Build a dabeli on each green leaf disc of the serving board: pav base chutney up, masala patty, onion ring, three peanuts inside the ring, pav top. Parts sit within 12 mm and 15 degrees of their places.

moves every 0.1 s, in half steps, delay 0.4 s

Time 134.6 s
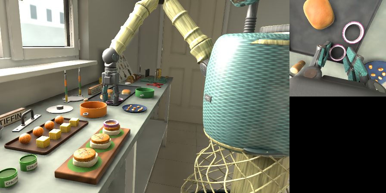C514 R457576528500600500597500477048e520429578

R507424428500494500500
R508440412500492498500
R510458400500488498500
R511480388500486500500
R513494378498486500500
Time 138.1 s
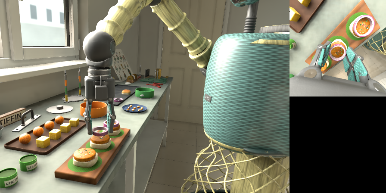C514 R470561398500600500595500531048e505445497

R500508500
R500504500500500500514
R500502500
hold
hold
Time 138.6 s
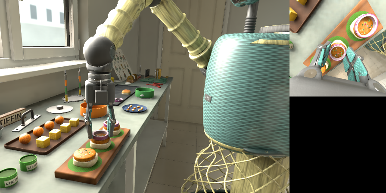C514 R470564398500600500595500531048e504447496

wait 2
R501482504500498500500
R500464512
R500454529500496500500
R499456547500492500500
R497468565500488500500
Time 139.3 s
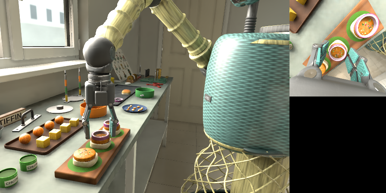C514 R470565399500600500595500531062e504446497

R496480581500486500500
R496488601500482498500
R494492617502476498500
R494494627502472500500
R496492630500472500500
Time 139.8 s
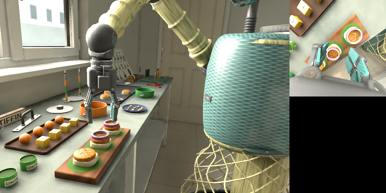C514 R470555408500600500593500537062e505440508

R495492632500472498500
R493494631502470498500
R493494631502470498500
R496494628502470500500
R496500618502472500500
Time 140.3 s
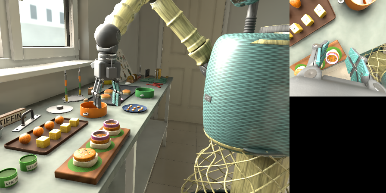C514 R469552443500600499581501558062e504436545

R497504605502474498500
R495516605502474498500
R495526611502474500500
R496532620502474500500
R495534624502472498500
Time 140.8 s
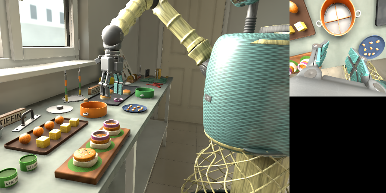C514 R467552477500600499562501578062e508439578

R495536625502472498500
R495536624500474500500
R496532618502478500500
R495528605502480500500
R494524587502484500500
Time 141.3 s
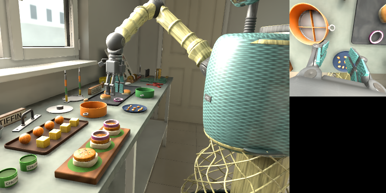C514 R466559505500600500543500590062e514448601

R498520571502488500500
R498512549502492500500
R498506530502494500500
R499504514
hold
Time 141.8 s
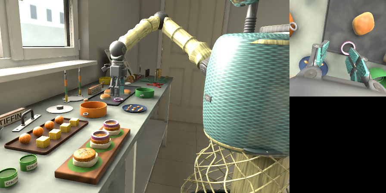C514 R465567534500600499523501597062e525462627

hold
hold
hold
hold
R500512498500506500500
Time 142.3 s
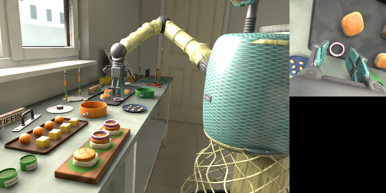C514 R465570542500600500519501598062e529466633

R500526498500512500500e488510498
R500530498
R500524500
R500516500
R500508498
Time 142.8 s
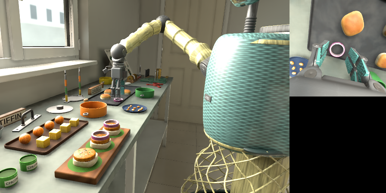C514 R465571542500600500522500598062e529466632

hold
R500500500
R500500500500500500484
hold
hold
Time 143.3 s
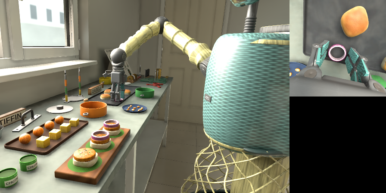C514 R465576542500600500524500597062e526468632

hold
hold
hold
R501482496500500500496
R502462492
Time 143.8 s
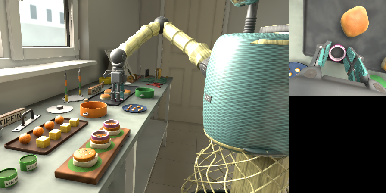C514 R465576542500600500524500597049e526468632

R502438482
R501426467
R498420449
R500426431
R501440414
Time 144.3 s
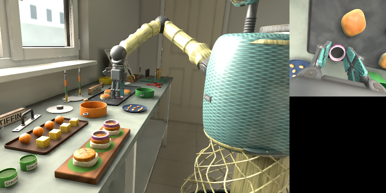C514 R465569540500600499524501597048e528466631

R500456402
R500476390
R500490382
R499498375e444472397
R500500371e445478393
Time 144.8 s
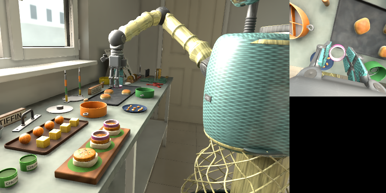C514 R465551521500600500524500597048e523452616

R500502371e450482388
R500502371e454486386
R500502371e458490385
R500502369e463496384
R500506369
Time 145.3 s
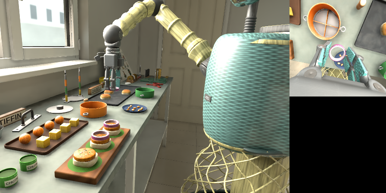C514 R465550487500600501524499597048e509443587

R500510371
R498512373
R500516373
R500518371
R498518371
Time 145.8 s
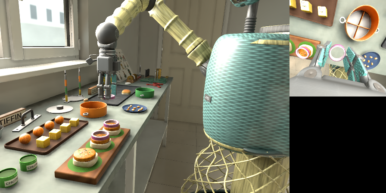C514 R465551452500600500524499597048e499442555

R498518373
R500518373
R500518373
R498518373
R498518383
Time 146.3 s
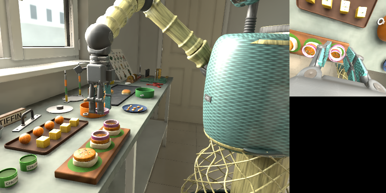C514 R465555421501600501524499597048e495447529

R497516395
R497510414
R498508430
R498506453
R498506471
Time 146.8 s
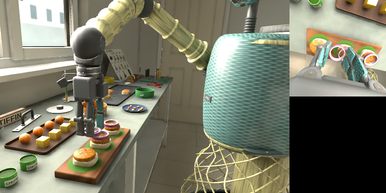C514 R465560385501600501524499597048e494461494

R497502487
hold
hold
hold
hold
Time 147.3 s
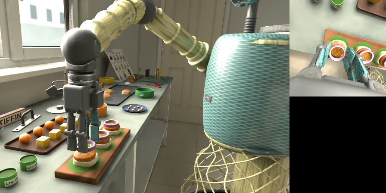C514 R465561373500600500524500597048e496467483

R500506500
R498514502
R498518502
R500514500
R502508500
R500504500500500500514
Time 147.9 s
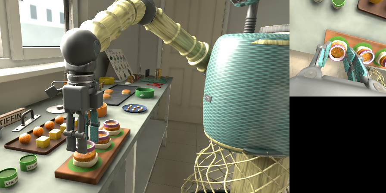C514 R464562374500600500524500597048e496467483

R500502500
hold
hold
hold
hold
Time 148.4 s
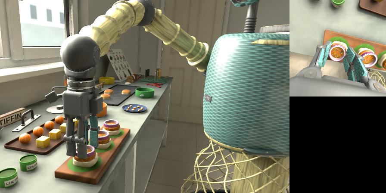C514 R464565374500600500524500597053e495469483

hold
R501484504
R503470515e507474514
R507470534500502498500
R513480554499504496460
R518490579499506494460
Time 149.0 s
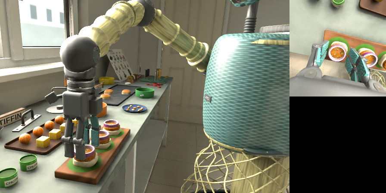C514 R464565374500600500524500597062e495469483

R522496602498508491460
R527498618498510491471
R529500626498512489500
R530500631497512487500
R528500632497512487500
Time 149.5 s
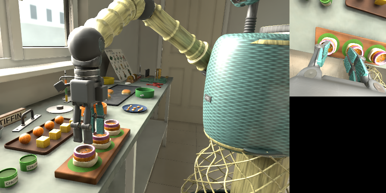C514 R467559385502600499527500596044e495460494

R528498632497512487500
R531500629497512487500e507484626
R528504622497512487500
R527508618499512487500
R526516620499512487500
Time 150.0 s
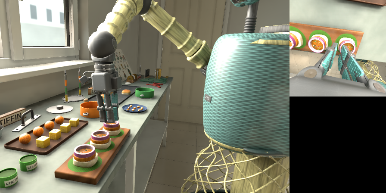C514 R475559419511599494537501593015e492451527

R527520626496512489500
R529522628494512489500
R529524626496512489500
R527522618496510491500
R525520607498508491500
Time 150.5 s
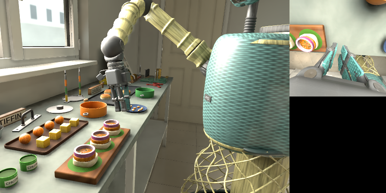C514 R482561452521597489547500588015e495449561

R520516592499506494500
R516514573499504496500
R512510549499504496500
R506506532
R503502515
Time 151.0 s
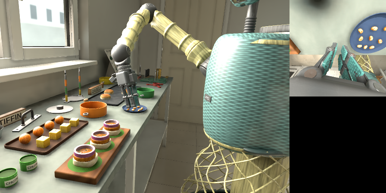C514 R490567484527594481556501583015e504456596

R501500504
R500500500
hold
hold
hold
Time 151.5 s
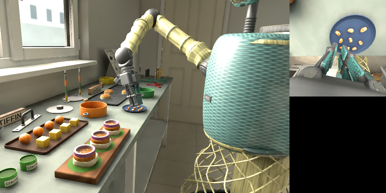C514 R493570497529593479558500581015e510460609

hold
R498512502
R498522502
R498526502
R500522500
R500514498
R500506500
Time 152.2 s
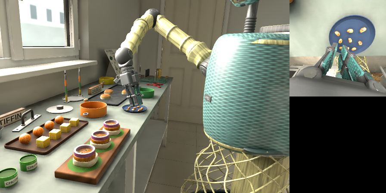C514 R493571497529593479558500581015e509460609

R500502500
R500502500500500500492
hold
hold
hold
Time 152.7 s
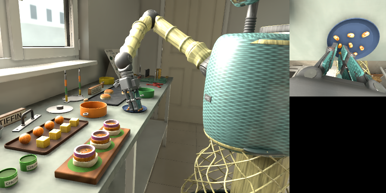C514 R492575497529593479558500581015e507462608

hold
R502500500500500500497
hold
hold
hold
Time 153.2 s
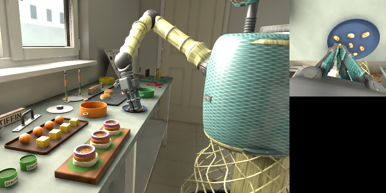C514 R492575497529593479558500581008e507462608

R500490498
R500478498
R498470489502500498500
R497468477504502499500
R493470456505502497500
R489472436505502495500
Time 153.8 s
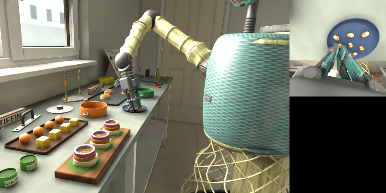C514 R493575497529593479558500581008e508462608

R483476415507504495500
R481478402507504495500
R483478396505502495500
R483480396505502495500
R483484396505504495500
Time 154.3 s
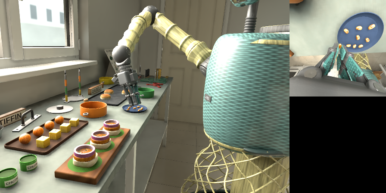C514 R491567489531593482559496581008e505456599

R483486396505504495500
R482488396505504495500e466514405
R480490398505504497500e458538418
R480494398505504497500e462542417
R482496400505504495500e471534410
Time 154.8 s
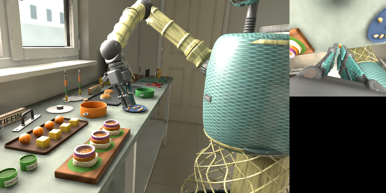C514 R485561458536593488561487578008e493452565

R486498409505502495500e469544422
R487500424505502495500e472546439
R490502451503504496500e485530456
R496500471
R500500488500500500500
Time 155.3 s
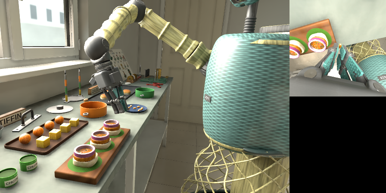C514 R480558434539592492563480575008e486459545

R498500498
hold
hold
hold
R498506502
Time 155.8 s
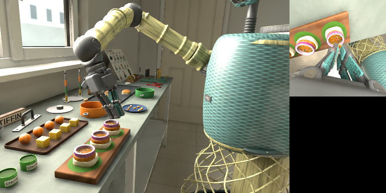C514 R478558421542591494563476574008e482466534

R496512501
R496514501
R498512500
R500508500
R500504500500502500505
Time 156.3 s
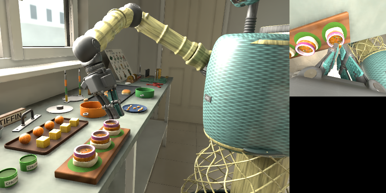C514 R478559421542591494563476574008e482467534

hold
R500500500500500500500
hold
hold
hold
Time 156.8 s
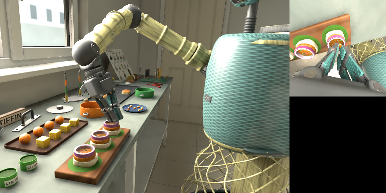C514 R477562421542591494563476573010e481468534

R503484505
R504472511500498500500
R507474528498496502500
R509488547498496502504
R513498568497494504500
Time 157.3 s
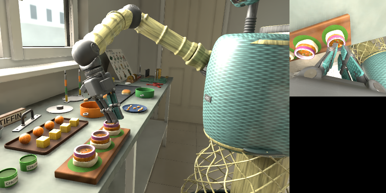C514 R477562421542591494563476573013e481468534

R517504585495490503500
R521510598493488505500
R521514604493486505500
R521516604493486505500
R521518604493486505500
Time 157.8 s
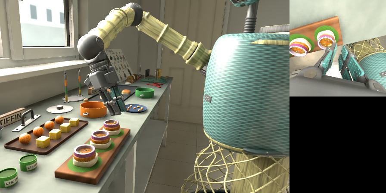C514 R480558434540591493561479577017e484464549

R521518604493484505500
R521518604493484505500
R521520604493486503500e531526608
R521518604493486503500e536532612
R521518604493486503500
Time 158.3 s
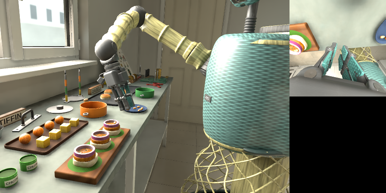C514 R486562462536593491551488585017e490464578

R521518598495488503500
R518514583495490503500
R515512568498492502500
R510508549498494500500
R506506532500496500500
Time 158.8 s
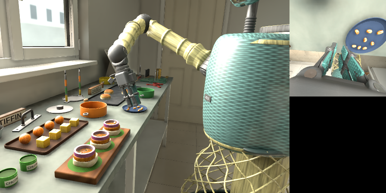C514 R491567487534593488541496591017e498471603

hold
R500500502
hold
R500500500500500500500
hold
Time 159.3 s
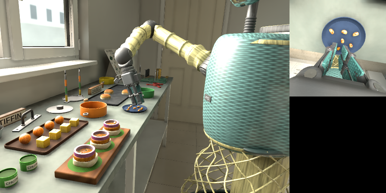C514 R495570505534593487535500594017e508477620

hold
hold
hold
R500510502
R498520502
